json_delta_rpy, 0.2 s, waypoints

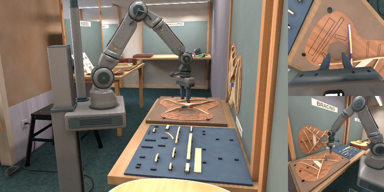R 512 10 109, 1 1 -100, -40 92 1, 36. Base. Camera 134 -1399 482, 10 97 -24, 99 -11 -3

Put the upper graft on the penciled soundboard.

{"arm": {"position": {"x": -10.6, "y": -55.4, "z": 0.1}, "rotation": {"roll": -0.2, "pitch": 0.1, "yaw": 0.7}}, "base": {"forward": 0.0, "left": 0.0, "turn_left": 0.1}}
